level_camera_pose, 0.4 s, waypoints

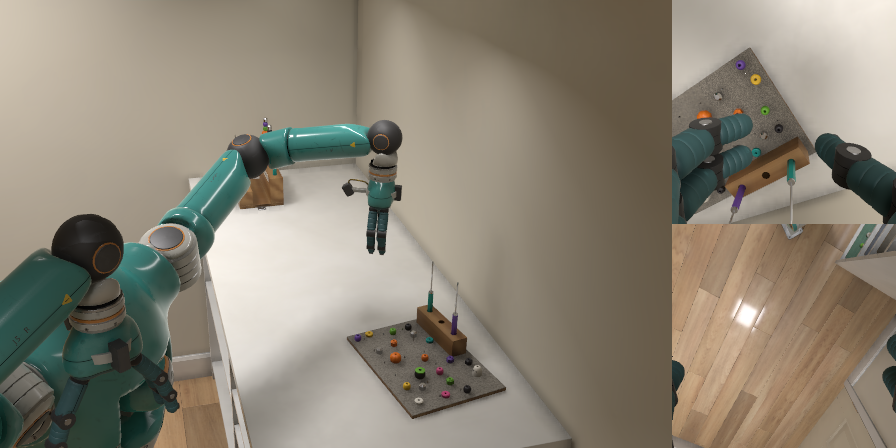R -259 606 723, -1 100 0, 69 0 72, 126, tips 0 -75 146, 12 74 147, -12 74 147. L 94 755 1501, -3 100 -3, 18 4 98, 40, tips 0 29 145, 12 -28 147, -12 -28 147. Base. Camera 1772, 0 43 90, 100 0 0
R435652431499600500569500572126t500500500i500500500m500500500 L524689625497600497518504598040t500500500i500500500m500500500 B500500500

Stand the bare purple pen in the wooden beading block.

L558691603496600494554507584040
